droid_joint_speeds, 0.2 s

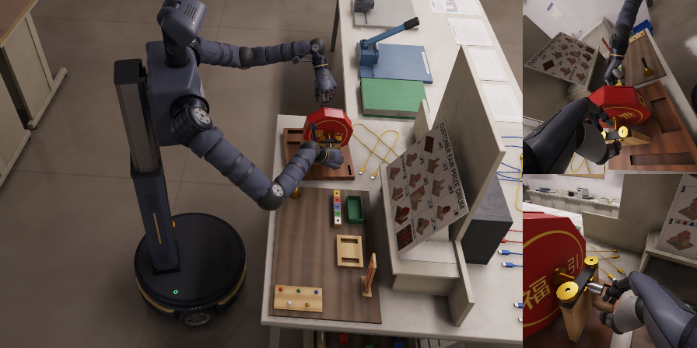R joints 48 33 -72 89 26 -45 87, 607 -60 98, 8 49 -87, 99 -16 0, 16, tips 15 30 125, 24 61 125, 7 62 126, -10 43 56, -22 42 51. L joints 55 26 -36 71 77 -87 -53, 611 155 225, -1 0 -100, -19 98 0, 17, tips 15 -24 124, 15 -69 125, 6 -44 74, -10 -40 65, -21 -39 59. Torso joints 755. Base. Camera 45 -1425 1535, 14 67 -73, 98 -18 2

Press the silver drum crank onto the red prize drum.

[0.00, 0.00, 0.00, 0.01, 0.00, 0.00, 0.00, 0.77, 0.000, -0.014, 0.002, 0.001, 0.013, 0.001, 0.000, 0.014, 0.002, 0.000, 0.000, 0.000, 0.000, 0.000, 0.000, 0.00, 0.00, 0.00, 0.01, 0.00, 0.00, 0.00, 0.82, 0.000, 0.000, 0.000, 0.000, 0.000, 0.000, 0.000, 0.000, 0.000, 0.000, 0.000, 0.000, 0.000, 0.000, 0.000, 0.000, 0.000, 0.000, 0.00]
